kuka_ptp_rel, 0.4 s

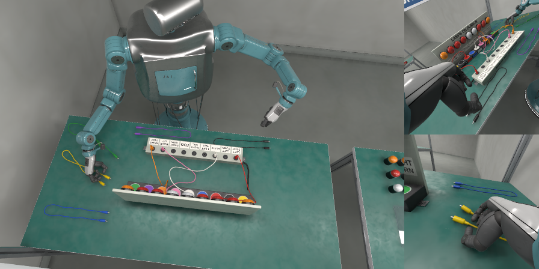R joints 2 15 32 88 40 -53 8, 449 -458 -4, 32 41 -86, 80 -60 1, 9, tips 18 29 106, 18 64 107, 6 44 74. L joints 0 60 18 104 94 -83 -29, 375 396 189, -16 -20 -97, -77 64 0, 10, tips 17 -29 106, 17 -65 108, 6 -43 74. Torso joints 353. Base. Camera 881 -60 1293, -40 11 -91, 20 98 3

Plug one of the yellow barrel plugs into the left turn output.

R: PTP_REL {A1 -0.07, A2 -0.03, A3 0.02, A4 0.14, A5 -0.01, A6 -0.03, A7 0.03}
R: GRIP(0.9)
R: SET_thumb({thumb_x 0.1, thumb_y 3.5, thumb_z 0.3})
R: SET_index({index_x 0.6, index_y -6.1, index_z -0.3})
L: PTP_REL {A1 -0.13, A2 -0.02, A3 0.15, A4 0.03, A5 0.03, A6 -0.02, A7 -0.04}
L: GRIP(10.2)
